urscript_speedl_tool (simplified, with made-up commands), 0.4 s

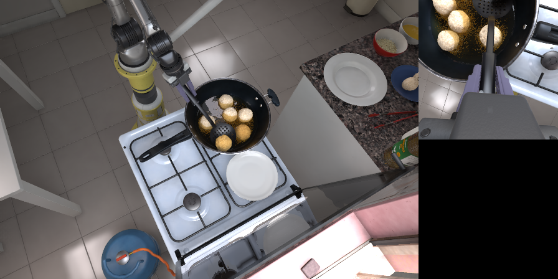R -28 819 513, 33 94 -10, -72 18 -67, 22. Camera 1008, 4 92 39, 100 -5 0

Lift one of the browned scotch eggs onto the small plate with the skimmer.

speedl(in_tool([-0.005, -0.003, -0.029, -0.32, 0.35, -0.29]), a=5)
rq_move(255)
